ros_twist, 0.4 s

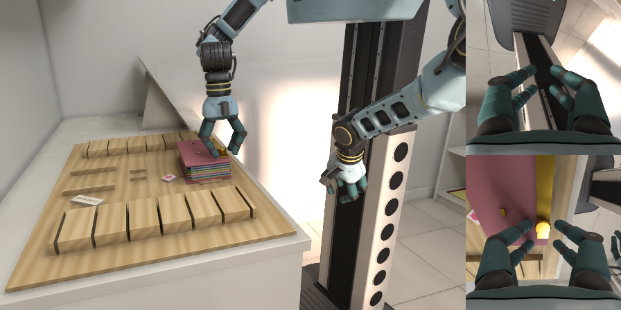R 341 -58 877, -2 7 -100, -99 16 3, 31, tips 18 -24 131, 19 24 131, -19 24 131, -19 -24 131. L 74 86 760, -31 -35 -88, 22 -93 29, 19, tips 19 18 131, 19 -18 131, -19 -18 131, -19 18 131. Base. Camera 666 633 1140, -43 -84 -34, -89 46 -2

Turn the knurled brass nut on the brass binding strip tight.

right_twist: {linear: {x: -0.010, y: 0.001, z: 0.004}, angular: {x: 0.00, y: 0.00, z: 0.54}}
right_gripper: {position: 0.031}
right_thumb: {thumb_x: 0.000, thumb_y: 0.000, thumb_z: 0.000}
right_index: {index_x: 0.000, index_y: 0.000, index_z: 0.000}
right_middle: {middle_x: 0.000, middle_y: -0.002, middle_z: 0.000}
right_ring: {ring_x: 0.000, ring_y: 0.000, ring_z: 0.000}
left_twist: {linear: {x: 0.000, y: 0.000, z: 0.000}, angular: {x: 0.00, y: 0.00, z: 0.00}}
left_gripper: {position: 0.020}
left_thumb: {thumb_x: 0.000, thumb_y: 0.000, thumb_z: 0.000}
left_index: {index_x: 0.000, index_y: 0.000, index_z: 0.000}
left_middle: {middle_x: 0.000, middle_y: 0.000, middle_z: 0.000}
left_ring: {ring_x: 0.000, ring_y: 0.000, ring_z: 0.000}
cmd_vel: {linear: {x: 0.000, y: 0.000}, angular: {z: 0.000}}
